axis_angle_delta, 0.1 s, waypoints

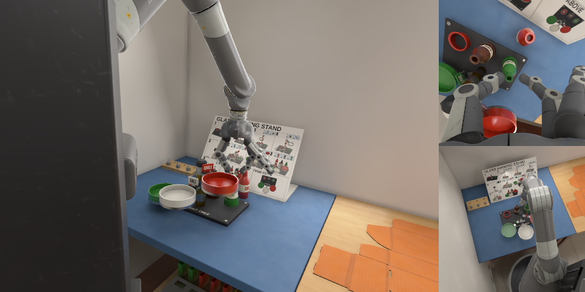R 368 -435 151, -1 -2 -100, -39 -92 2, 29, tips 0 -28 176, 30 120 161, 0 25 178, -30 122 160. Base. Camera -484 -129 499, 92 -26 -29, -26 -96 5

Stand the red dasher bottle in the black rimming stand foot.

position: 1.7 -1.9 0.5; rotation: 0.95 -0.28 0.13 1.0; gripper: 2.9; thumb: 0.0 0.0 0.0; index: 0.0 0.1 -0.1; middle: 0.0 0.0 0.0; ring: 0.0 0.2 -0.1
base: 0.1 0.0 0.0
